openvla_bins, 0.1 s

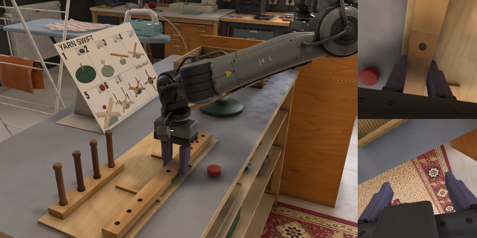R 492 -283 1471, 0 91 42, 65 -32 69, 94. L -7 114 883, 0 91 42, -89 -19 42, 35. Base. Camera 503, 0 -91 -42

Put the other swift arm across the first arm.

128 128 128 128 128 128 255 128 124 126 128 127 128 0 128 128 128
